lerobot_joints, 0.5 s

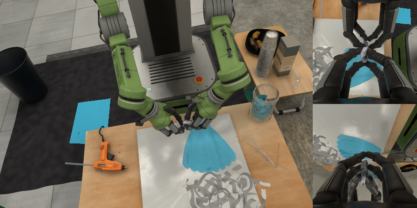R joints -7 5 20 66 61 -106 -139, 500 -29 134, 0 47 -88, -100 0 0, 0, tips 18 -3 148, 18 9 148, -18 12 147, -18 -12 146. L joints -6 10 9 75 68 -111 43, 505 22 155, 0 -53 -85, -100 0 0, 0, tips 19 3 147, 18 -10 147, -18 -4 147, -18 4 147. Torso joints 404. Camera 985 -40 949, -60 -5 -80, 12 98 -15
{"right_j1.pos": -7.0, "right_j2.pos": 4.7, "right_j3.pos": 19.9, "right_j4.pos": 66.4, "right_j5.pos": 61.3, "right_j6.pos": -106.1, "right_j7.pos": -139.4, "right_grip.pos": 0, "right_thumb_x.pos": 18.4, "right_thumb_y.pos": -3.1, "right_thumb_z.pos": 147.6, "right_index_x.pos": 18.4, "right_index_y.pos": 8.8, "right_index_z.pos": 147.9, "right_middle_x.pos": -18.4, "right_middle_y.pos": 12.5, "right_middle_z.pos": 146.6, "right_ring_x.pos": -18.4, "right_ring_y.pos": -11.7, "right_ring_z.pos": 146.2, "left_j1.pos": -5.6, "left_j2.pos": 10.3, "left_j3.pos": 9.2, "left_j4.pos": 74.8, "left_j5.pos": 67.8, "left_j6.pos": -110.6, "left_j7.pos": 42.9, "left_grip.pos": 0, "left_thumb_x.pos": 18.6, "left_thumb_y.pos": 2.7, "left_thumb_z.pos": 146.7, "left_index_x.pos": 18.4, "left_index_y.pos": -10.1, "left_index_z.pos": 147.3, "left_middle_x.pos": -18.4, "left_middle_y.pos": -4.4, "left_middle_z.pos": 147.2, "left_ring_x.pos": -18.4, "left_ring_y.pos": 4.4, "left_ring_z.pos": 147.2, "t1.pos": 404.2}

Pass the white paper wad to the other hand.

{"right_j1.pos": -7.0, "right_j2.pos": 4.7, "right_j3.pos": 19.9, "right_j4.pos": 66.4, "right_j5.pos": 61.3, "right_j6.pos": -106.1, "right_j7.pos": -139.4, "right_grip.pos": 25, "right_thumb_x.pos": 18.4, "right_thumb_y.pos": -24.3, "right_thumb_z.pos": 146.3, "right_index_x.pos": 18.4, "right_index_y.pos": 26.2, "right_index_z.pos": 146.2, "right_middle_x.pos": -18.4, "right_middle_y.pos": 26.1, "right_middle_z.pos": 146.5, "right_ring_x.pos": -18.4, "right_ring_y.pos": -26.2, "right_ring_z.pos": 145.9, "left_j1.pos": -5.6, "left_j2.pos": 10.3, "left_j3.pos": 9.3, "left_j4.pos": 74.8, "left_j5.pos": 67.8, "left_j6.pos": -110.7, "left_j7.pos": 42.9, "left_grip.pos": 0, "left_thumb_x.pos": 18.5, "left_thumb_y.pos": -30.7, "left_thumb_z.pos": 122.1, "left_index_x.pos": 18.4, "left_index_y.pos": 37.9, "left_index_z.pos": 108.8, "left_middle_x.pos": -18.4, "left_middle_y.pos": 39.5, "left_middle_z.pos": 109.2, "left_ring_x.pos": -18.4, "left_ring_y.pos": -39.6, "left_ring_z.pos": 109.2, "t1.pos": 404.2}
